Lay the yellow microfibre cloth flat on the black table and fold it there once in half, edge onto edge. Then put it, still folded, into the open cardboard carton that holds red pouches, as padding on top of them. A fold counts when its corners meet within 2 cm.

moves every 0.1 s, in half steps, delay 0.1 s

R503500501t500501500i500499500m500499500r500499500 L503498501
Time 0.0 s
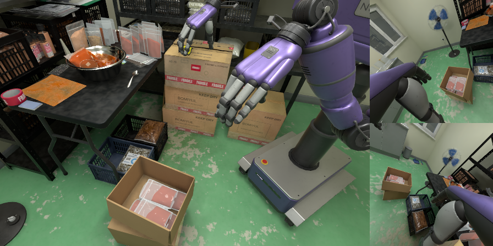C543 R526621552500600500413500450168t526481716i537682718m507683719r478684713l451681680e627458615 L557608391500600500587500550168t526519716i537318718m507317719r478316713l451319680e665620377

R502498506t500509501i500491501m500491500r500491500l500494504
R501498510500498500500t500512501i500485501m500488500r500488500l500491505
R500498519499494503500t500515501i500487500m500488500r500488500l500494503
R497498528499490503500t500513500i500489500m500488500r500488500l501496502
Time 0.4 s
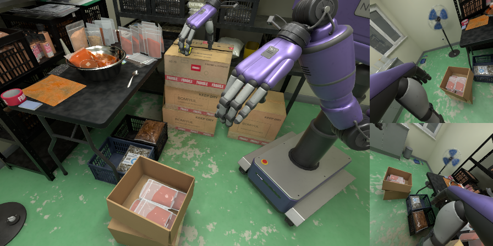C543 R526621554499600500415499448147t527495718i537667720m507671719r478671713l451673684e627458615 L557608390500600500587500550168t526519716i537318718m507317719r478316713l451319680e665620377

R495500535498488501500t500512500i500488500m500488500r500488500l501491504
R494500538498488501500t500512500i500488500m500488500r500488500l500488505
R494502540498488501500t500513500i500489500m500488500r500488500l500489504
R494502544498490501500t500511500i500488500m500488500r500488500l500489502
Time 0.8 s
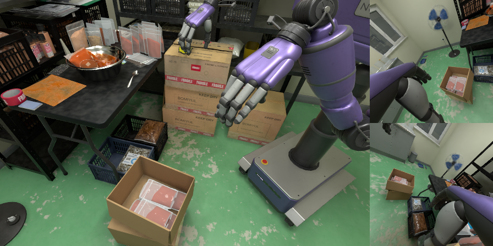C543 R524621562498600497421497439115t527512718i537651719m507655719r478655713l452658690e625456612 L557608390500600500587500550168t526519716i537318718m507317719r478316713l451319680e665620377

R493502542500490500500t500510500i500488500m500488500r500488500l500488501
R494500540501488502500t500510500i500488500m500488500r500488500l500488500
R494500540501488502500t500510500i500488500m500488500r500488500l500489500
R495502542500488500500t500509500i500495500m500488500r500489500l500489500
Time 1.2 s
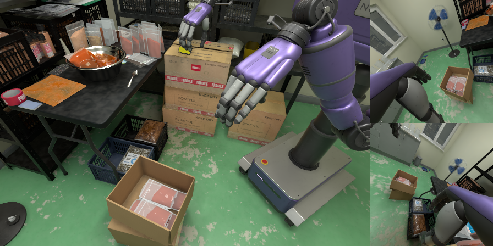C543 R522622570497600495427495432085t527525718i537635720m507638719r478638713l452642691e622457611 L557608390500600500587500550168t526519716i537318718m507317719r478316713l451319680e665620377

R493502540500488500500t500508500i500495500m500495500r500495500l500496500
R492502539498490501500t500502500m500496500r500496500l500497500
R494502540498490501500t500503500
R495502542501488502500t500501500i500499500l500498500
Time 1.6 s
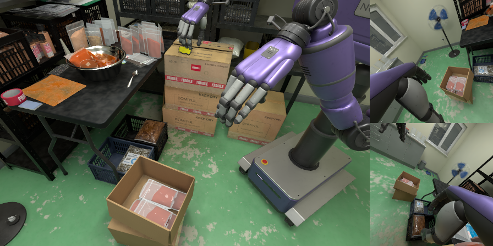C543 R520622579497600493434493425072t527532718i537630719m507631719r478631713l452635691e619460612 L557608391500600500587500550168t526519716i537318718m507317719r478316713l451319680e665620377

R493500540501488502500t500506499i500496499m500498499
R493500541500488500500t500501500i501500500m499500500
R493502541500488500500i500501500m500501500
R493502540501488502500m500501500
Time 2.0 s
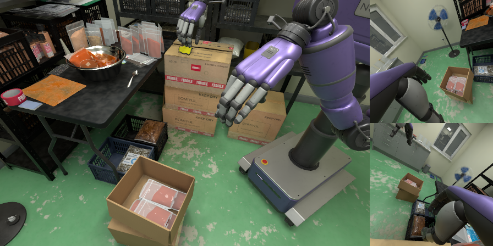C543 R518623588496600491443491418069t526534718i537629719m507630719r478631713l452635691e616464614 L557608391500600500587500550168t526519716i537318718m507317719r478316713l451319680e665620377

R493502540499488503500
R494500540499488503500
R494504538500490500500
R493508536500490500500e456532494
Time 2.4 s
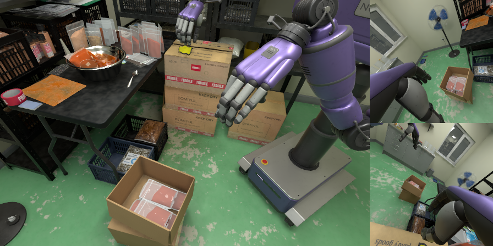C543 R517623596495599489452488413070t526534718i537630719m507630719r478631713l452635691e613470618 L557607391500600500587500550168t526519716i537318718m507317719r478316713l451319680e665620377

R493512534500490500500
R496518531500490500500
R497522528501492502500
R496524527501494502500
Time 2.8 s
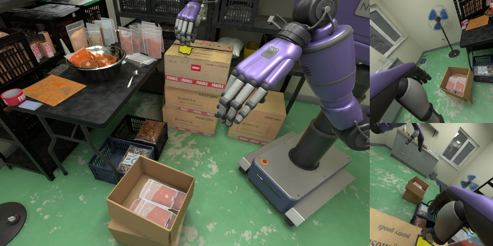C543 R515627603496599488459487410070t526534718i537630719m507630719r478631713l452634691e609477621 L557608391500600500587500550168t526519716i537318718m507317719r478316713l451319680e665620377

R496524527501494502500
R496526525501492502500
R496524525501492502500
R499522523501494502500
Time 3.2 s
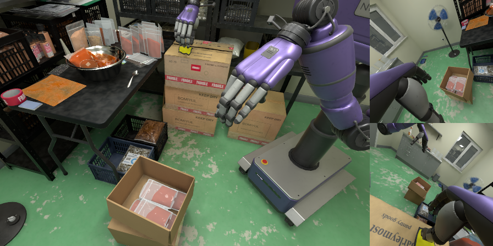C543 R513633608496599487465486407070t526534718i537630719m507630719r478631713l452634691e606485624 L557607391500600500587500550168t526519716i537318718m507317719r478316713l451319680e665620377

R500516519501496502500
R500510513
R500504506500498500500
hold
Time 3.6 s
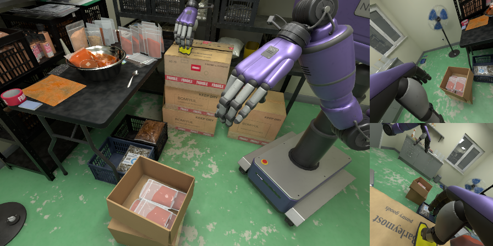C543 R513636611496599486468485406070t526534718i537630719m507630719r478631713l452634691e605490626 L557607391500600500587500550168t526519716i537318718m507317719r478316713l451319680e665620377

hold
hold
hold
hold
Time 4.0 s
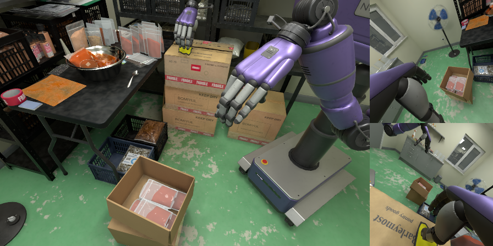C543 R513636611496599486468486406070t526534718i537630719m507630719r478631713l452634691e604490626 L557607391500600500587500550168t526519716i537318718m507317719r478316713l451319680e665620377

hold
R504496501
hold
hold
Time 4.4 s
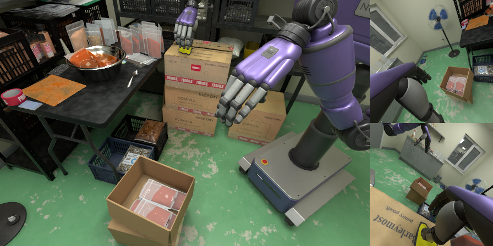C543 R513636611496599486468486406070t526534718i537630719m507630719r478631713l452634691e605490626 L557608391500600500587500550168t526519716i537318718m507317719r478316713l451319680e665620377

hold
R498504501t500505500i500496500m500496500r500495500l500496500
R493510498t500512500i500489500m500489500r500488500l500489500
R486520496t500512500i500489500m500489500r500488500l500489500
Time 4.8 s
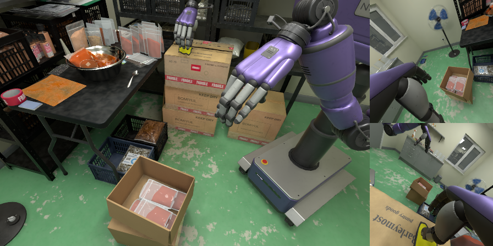C543 R512637611496599486468486406059t527539718i537625719m507625719r478625713l452629691e604491626 L557607391500600500587500550168t526519716i537318718m507317719r478316713l451319680e665620377

R482526496t500501500i500499500m500501500r500496500l500495500
R481530494t500507499i500497500m500499500r500498500l500497500
R482530496t500499500i500499500m500500501
R487524498t500508498i500494499m500496499
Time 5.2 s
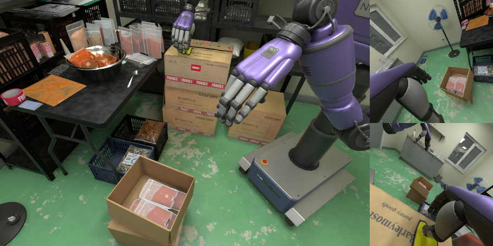C543 R507644609497599486468486406046t527547717i537619719m507621719r478618713l452622691e600499627 L557608391500600500587500550168t526519716i537318718m507317719r478316713l451319680e665620377

R494520500501502504500t499500500i500498500m500497500
R500518500t500503500m500499500
R502516499t501509498i500496499m500498499r500497500l500497500
R502512499t500499501i500499500m500499500r500496500l500496500
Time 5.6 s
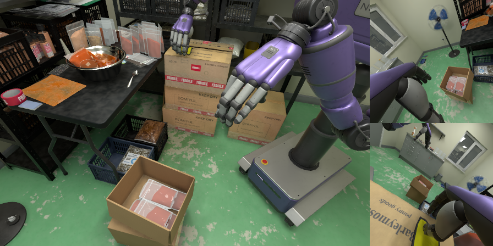C543 R506648610496599487468487406039t527552716i537615719m507618719r478617713l452621691e599501628 L557607391500600500587500550168t526519716i537318718m507317719r478316713l451319680e665620377

R504514499t500503500i500497500m500498500r500496500l500496500
R504512499t499494502i500502501m500501501r500499500l500499500
Rt499492502m500499501r500503500l500503500
Rt499490502
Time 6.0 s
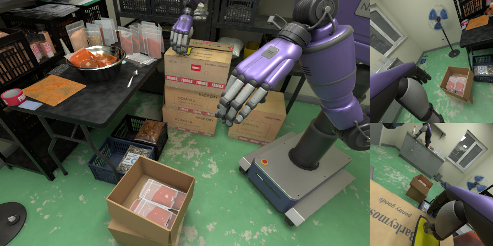C543 R506648609496599488467487406036t527554716i537615719m507618719r478615713l452619691e599501628 L557607390500600500587500550168t526519716i537318718m507317719r478316713l451319680e665620377

Rt498489502m500499500
Rt498488503r500501500
R506510500t498488503
R505508496t497487503e484522497
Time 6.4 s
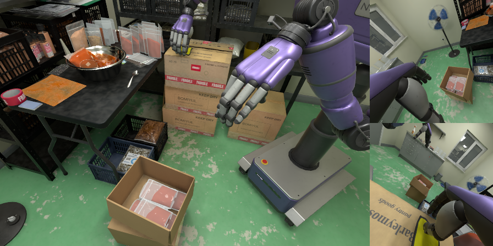C543 R505648609496599488467487406038t527552717i537616719m507617719r478617713l452621691e599501627 L557608390500600500587500550168t526519716i537318718m507317719r478316713l451319680e665620377

R502506487t498486503e480518492
R498504475t498487502
R495504461
R492506452496498501500
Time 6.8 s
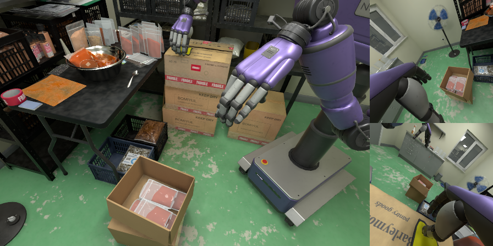C543 R504647604496599489467488406053t525537719i537616719m507617719r478617713l452621691e598499625 L557607391500600500587500550168t526519716i537318718m507317719r478316713l451319680e665620377

R493508448498498501500t500502500
R494508449500498500500t501506500
R494506458510498499500t501508499
R495506468518500496500t502509499
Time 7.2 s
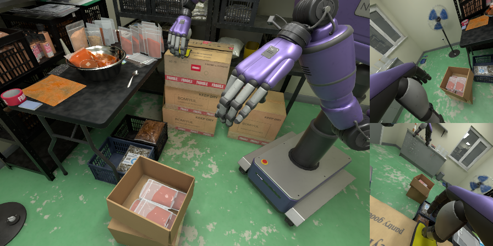C543 R502647595499600495468495405051t525539719i537616719m507617719r478617713l452621691e594494619 L557607391500600500587500550168t526519716i537318718m507317719r478316713l451319680e665620377

R497508473523500492500t502509499
R499508484529500492500t501506499
R500506487531498492500t501504499
R501508489531498492500
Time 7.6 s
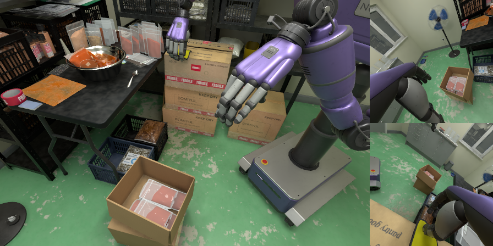C543 R502650592508598518469519407042t526548718i537616719m507617719r478617713l452621691e583485599 L557607391500600500587500550168t526519716i537318718m507317719r478316713l451319680e665620377

R501510489532500494500t500500499
R502512493533500493500t500499500
R502510493533498491500t500498501e443512374
R499510492533498491500e448524383
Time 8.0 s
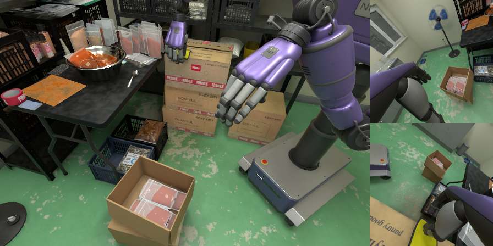C543 R502652592516589542471545415042t526548718i537616719m507617719r478617713l452621691e573482573 L557607390500600500587500550168t526519716i537318718m507317719r478316713l451319680e665620377

R501512496533498491500e453532391
R501510497531498492500e462538424
R501510497529498492500e470542460
R502512499529498492500e471548476
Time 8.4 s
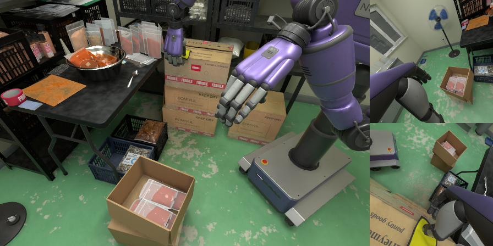C543 R502654593523574563477567430043t526547718i537616719m507617719r478617713l452621691e566486558 L557608390500600500587500550168t526519716i537318718m507317719r478316713l451319680e665620377

R501510502529498492500e470554479
R501508502527498493500t500503500i500498500m500498500r500498500l500498500e473554482
R501504502518498496500t500507500i500495500m500495500r500495500l500494500e478546492
R501498504506498500500i500495500m500495500r500495500
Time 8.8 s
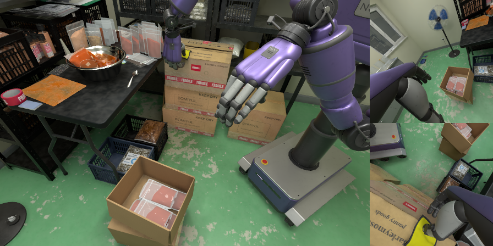C543 R502656594527557577482582445037t527550718i537614720m507615719r478615713l451618691e562493554 L557608390500600500587500550168t526519716i537318718m507317719r478316713l451319680e665620377

R503492503501498502500t500506500i500495500m500495500r500495500l500494500e492520507
R505492503t500506500i500495500m500495500r500495500l500494500e495518516
R504494505t500506500i500495500m500495500r500495500l500494500e495520516
R504494505t500506500i500494500m500495500r500495500l500494500e492524513
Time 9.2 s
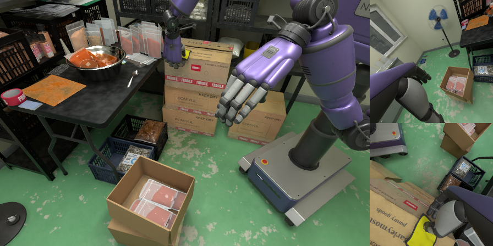C543 R503655594526557578482582446023t527558718i537607720m507608719r478608713l451610691e563492558 L557608391500600500587500550168t526519716i537318718m507317719r478316713l451319680e665620377

R504492505t499506499i500494500m500495500r500495500l500494500e491524511
R504492505t499507499i500494500m500495500r500495500l501494500e491524511
R504494505t500506500i500494500m500494500r500495500l501494500e491526511
R502494506t500505500i500494500m500494500r500495500l500494500e491526510
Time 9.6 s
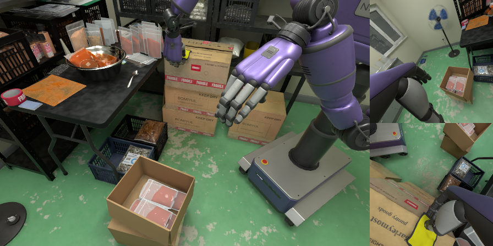C543 R503654595526557578482582446009t526564718i537599720m507601720r478602713l452602691e564492563 L557607391500600500587500550168t526519716i537318718m507317719r478316713l451319680e665620377

R502492506t500506500i500494500m500494500r500495500l500494500e490526508
R504492505t500506500i500494500m500494500r500495500l500494500e490526508
R506494504t500506500i500493500m500494500r500495500l500494500e490526508
R504494505t500508499i500492499m500494500r500495500e489526506
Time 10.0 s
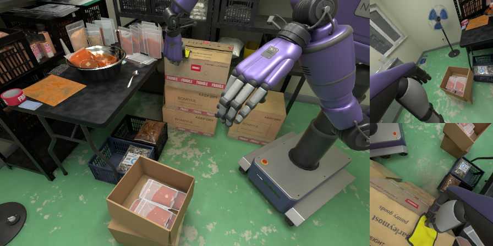C543 R503653596526557578482582445000t526568719i537594721m507593720r478595713l452594692e566491568 L557608391500600500587500550168t526519716i537318718m507317719r478316713l451319680e665620377

R501494504t500506498i500494498m500498499r500494500e489528506
R503496503t501512496i499491497m500497498r500495500e490528508
R503490501498500501500t501512496e493522511
R501482496494500502500t501513497i499490497e499518522
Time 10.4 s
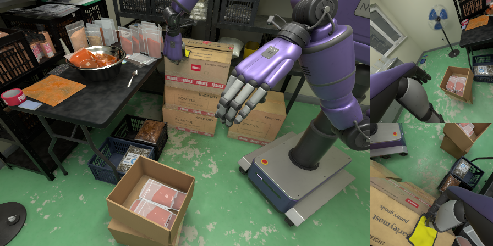C543 R503652596526558577482581445000t526568719i537593721m507591719r478589713l452592692e567491573 L557608391500600500587500550168t526519716i537318718m507317719r478316713l451319680e665620377

R500468487489500504500t501512497e510510541
R497454480483502506500t501513497e519500551
R494440475477506508500t501514496i499489496e526494552
R495432472475510508500m500497499e531494555
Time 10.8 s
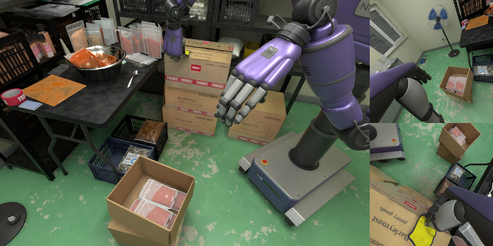C543 R502643591523569569477573435000t526569719i537594721m507591719r478588713l452592692e576486587 L557607391500600500587499550168t526519716i537318718m507317719r478316713l451319680e665620377

R492426471474512511500t501515495i499488496
R492422471472514510500t501516495
R492420471472516510500t501516495i498487496
R495424472473516509500t501517494i498486495m501496498
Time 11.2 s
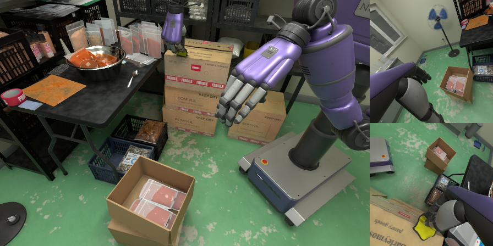C543 R500628582520584550464553423000t526570719i537594721m507591719r478588713l452592692e590482605 L557607391501600500587499550168t526519716i537318718m507317719r478316713l451319680e664620377

R497438478479514505500t501518494
R497456486486510503500t502519494i499486495
R498476494494506500500t502520494i499485495
Rt502521493m500495498
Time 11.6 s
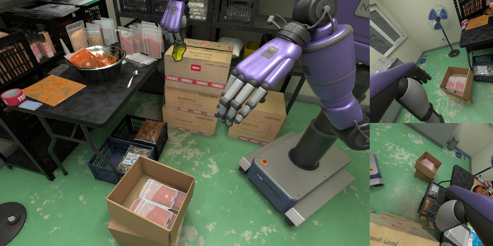C543 R498619577519591536456541420000t526570719i538594721m507591719r478588713l452592692e598481614 L557607391500600500587500550168t526519716i537318718m507317719r478316713l451319680e665620377

R503496503t502522493i498484495
hold
Rt502524492i498484494m500494497
Ri498484494
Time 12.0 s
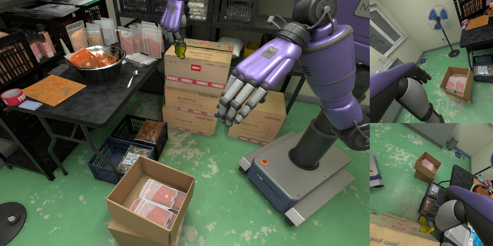C543 R499619577520591537457542420000t526570719i538593721m507590720r478588713l452592692e597481613 L557607391500600500587500550168t526519716i537318718m507317719r478316713l451319680e665620377

Rt502525491i498483494m501494497
R503496503t502526491
Ri498481493
R503496503t502527490
